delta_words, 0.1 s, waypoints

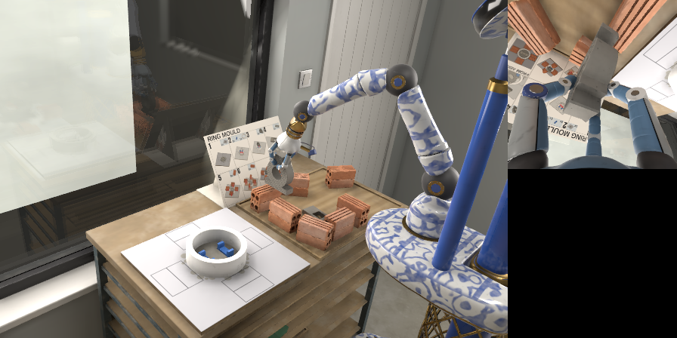R 151 753 1504, -23 94 26, -76 0 -65, 28, tips 0 -34 147, 11 11 143, -11 12 143. Base. Camera 984, 3 46 89, 100 -7 0

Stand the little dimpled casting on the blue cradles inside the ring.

R left 26 up 3 near 46 ccw 14 close 15t500537482i500476493m500476493 B500500500
